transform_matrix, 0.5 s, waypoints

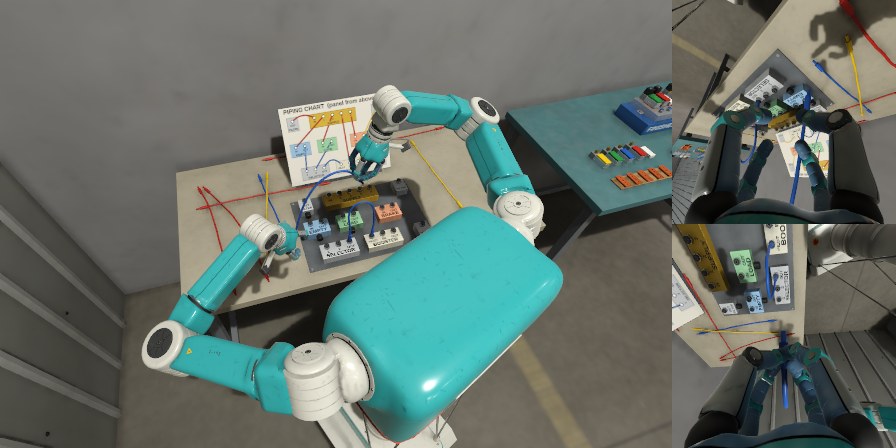R 401 -131 373, 12 26 -96, -33 92 21, 1, tips 0 -3 120, 6 0 123, 0 12 121, -12 0 121. L 423 83 225, 23 -50 -84, 39 83 -39, 40, tips 0 26 123, 26 0 123, 0 -27 123, -27 0 123. Base. Camera -122 362 1075, 48 -38 -79, -61 -79 1
right matrix: -0.937 -0.330 0.115 0.401 -0.293 0.921 0.258 -0.131 -0.191 0.208 -0.959 0.373; gripper: 0.001; thumb: 0.000 -0.003 0.120; index: 0.006 0.000 0.123; middle: 0.000 0.012 0.121; ring: -0.012 0.000 0.121
left matrix: -0.891 0.394 0.227 0.423 0.241 0.833 -0.499 0.083 -0.385 -0.389 -0.837 0.225; gripper: 0.040; thumb: 0.000 0.026 0.123; index: 0.026 0.000 0.123; middle: 0.000 -0.027 0.123; ring: -0.027 0.000 0.123
base: 0.000 0.000 0.000

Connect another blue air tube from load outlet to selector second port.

right matrix: -0.937 -0.331 0.115 0.401 -0.293 0.920 0.260 -0.133 -0.192 0.210 -0.959 0.374; gripper: 0.000; thumb: 0.000 0.013 0.108; index: -0.023 0.000 0.099; middle: 0.000 -0.011 0.105; ring: 0.011 0.000 0.105
left matrix: -0.891 0.394 0.226 0.424 0.241 0.833 -0.499 0.081 -0.385 -0.390 -0.837 0.225; gripper: 0.039; index: 0.026 0.000 0.122; middle: 0.000 -0.026 0.123
base: 0.002 0.000 0.003
